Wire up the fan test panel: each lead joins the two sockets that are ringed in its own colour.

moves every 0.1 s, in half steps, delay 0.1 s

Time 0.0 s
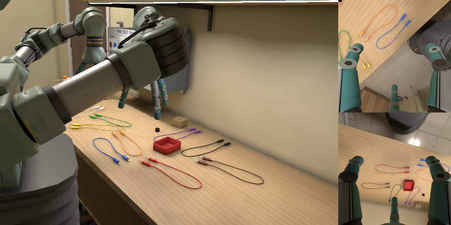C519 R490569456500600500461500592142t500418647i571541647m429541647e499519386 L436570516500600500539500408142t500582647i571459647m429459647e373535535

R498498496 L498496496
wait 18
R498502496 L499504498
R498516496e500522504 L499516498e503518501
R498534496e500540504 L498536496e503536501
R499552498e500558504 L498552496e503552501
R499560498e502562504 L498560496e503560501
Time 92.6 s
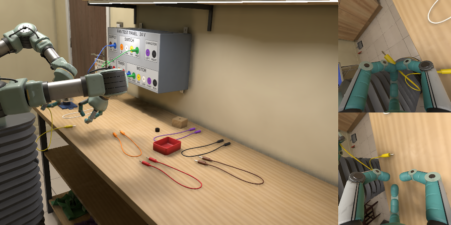C519 R411621567441580513578560482024t500480633i517510633m482510633e456559491 L361611573443576530572529563000t500510633i504498630m492494633e341532586

R582426471500538500500
R587430468500542500500
R588432470500544500500
R590432469500544500500
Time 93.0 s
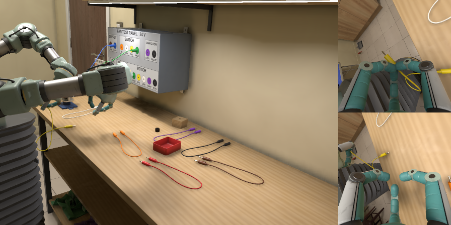C519 R424609563445580525572560466024t500480633i517510633m482510633e458554478 L361611573443576530572529563000t500510633i504498630m492494633e341532586

R591434468499542498500
R583440470499534498500
R570448474499526498500
R551460481500516500500
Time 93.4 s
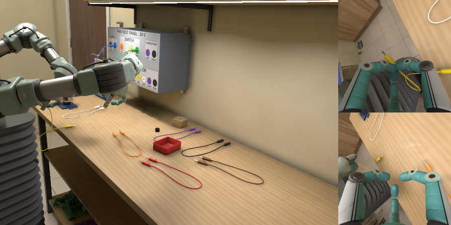C519 R440598558453580538562560450024t500480633i517510633m482510633e458550466 L361611573443576530572529563000t500510633i504498630m492494633e341532587

R536472487
R519482493500504500500
hold
hold
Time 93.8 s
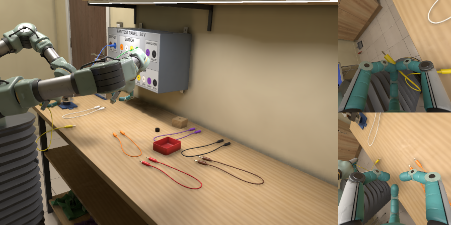C519 R448593556456580541558560445024t500480633i517510633m482510633e458549463 L361611573443576530572529563000t500510633i504498630m492494633e341532587

hold
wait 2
R498500501501500497500
R503500501503500496500
R505502502505502493500
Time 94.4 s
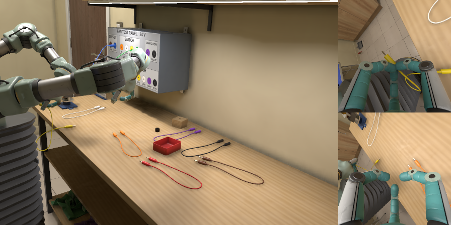C519 R449593556457580541558560445024t500480633i517510633m482510633e458548462 L361611573443576530572529563000t500510633i504498630m492494633e341532587

R509502500507502492500
R513504500509502491500
R518504500510504488500
R521506503513504485500
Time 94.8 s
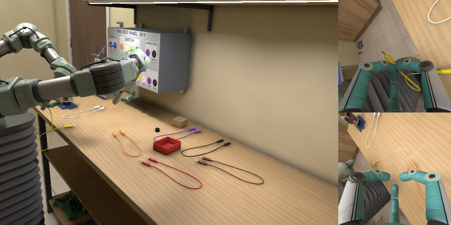C519 R451594556461580545560560447024t500480633i517510633m482510633e458549461 L361611573443576530572529563000t500510633i504498630m492494633e341532587

R524504504513504482500
R529504504517504480500
R530502503518504478500
R533502504522504476500
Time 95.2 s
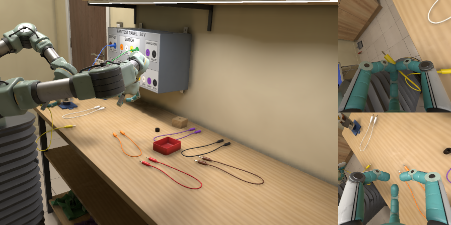C519 R456595557470580553565558450024t500480633i517510633m482510633e458551457 L361611573443576530572529563000t500510633i504498630m492494633e341532587

R537498502522502473500
R539494503525502470500
R541488502528502466500
R541482502529502463500
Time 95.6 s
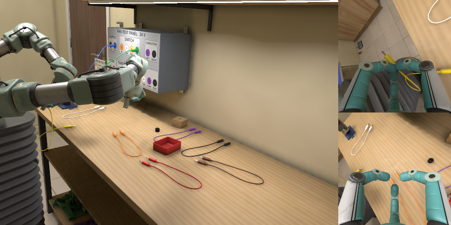C519 R463595558483576563573553457024t500480633i517510633m482510633e458554452 L361611573443576530572529563000t500510633i504498630m492494633e341532587

R540476500532502462500
R540468500533500459500
R537460497536498455500
R534450497536496451500
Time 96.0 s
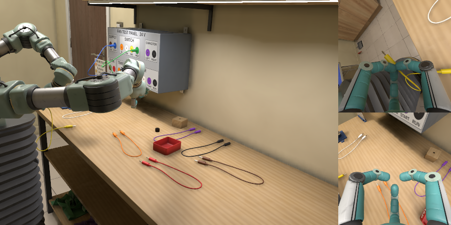C519 R471591558500565576584542465024t500480633i517510633m482510633e458558445 L361611573443576530572529563000t500510633i504498630m492494633e341532587

R529442495536494446500
R521434497537492444500
R513426498537490439500
R502420499538488437500
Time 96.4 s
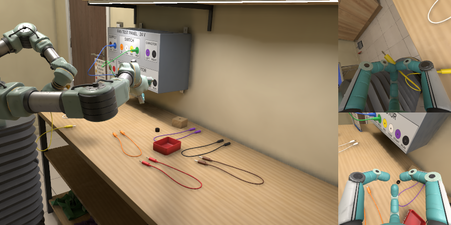C519 R477581558514545588595520475024t500480633i517510633m482510633e456562438 L361611573443576530572529563000t500510633i504498630m492494633e341532587

R491416500536486433500e493508477
R479414503534482429500e495502485
R468412507531480427500e496498488
R453414510529478423500e498494496
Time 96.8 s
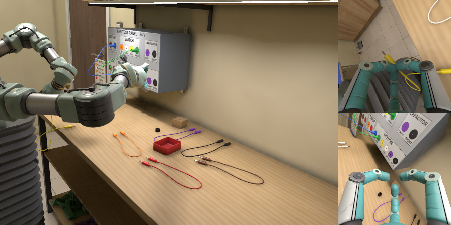C519 R476567559518519597598486485024t500480633i517510633m482510633e455564433 L361611573443576530572529563000t500510633i504498630m492494633e341532587

R441418511528476421500
R427424514526474418500
R416430515524470417500
R406440513523468415500
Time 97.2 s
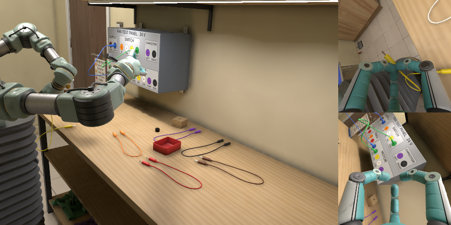C519 R466553561508497600583445492024t500480633i517510633m482510633e455563432 L361611573443576530572529563000t500510633i504498630m492494633e341532587

R400450509520466414500e504480516
R393466504520466414500e504488518
R386482500516464412500e504486522
R380496497516462407500
